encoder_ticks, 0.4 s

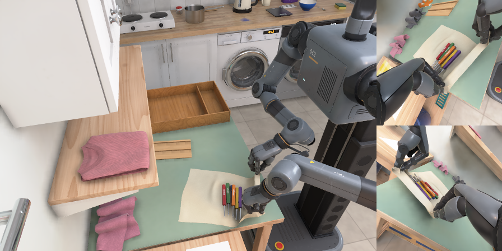R joints 22 18 -88 113 -25 -97 90, 339 87 888, 17 1 -98, 98 2 17, 0, tips 15 40 124, 24 49 125, 6 53 126, -12 46 120. L joints -5 68 -27 133 46 -64 19, 398 253 891, -25 13 -96, -83 49 28, 0, tips 14 -39 124, 24 -49 125, 6 -51 127, -14 -42 56. Torso joints 735. Base. Camera 681 720 1699, -9 -76 -64, -99 16 -5
2302,2249,1048,3334,1761,945,3078,0,15,40,124,24,49,125,6,53,126,-12,46,120,1992,2818,1741,3556,2574,1323,2265,0,14,-39,124,24,-49,125,6,-51,127,-14,-42,56,735,0,0,2048

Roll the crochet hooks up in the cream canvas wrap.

2304,2246,1073,3338,1793,949,3060,0,19,63,116,23,38,120,6,44,122,-13,46,120,2006,2815,1736,3552,2567,1311,2268,0,19,-59,117,23,-39,120,6,-40,120,-13,-42,57,736,0,0,2048
